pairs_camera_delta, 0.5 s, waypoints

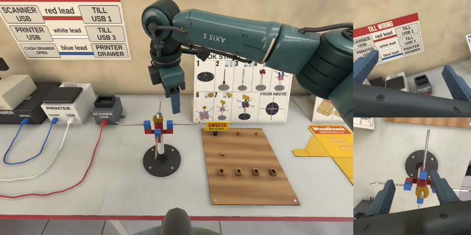R -12 -46 481, 8 68 73, 30 68 -66, 62. L -362 -113 268, 18 -60 78, 88 45 15, 110. Base. Head 0 42. Camera 541, 0 -74 -67

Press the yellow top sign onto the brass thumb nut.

R: position x=+99 y=-7 z=+65 rotation rx=+12.2 ry=-17.2 rz=-31.8 grip=+48 | L: position x=+0 y=+0 z=+0 | base forward=+0 left=+0 turn_left=+0.0 | head pan=+0.1 tilt=-0.1
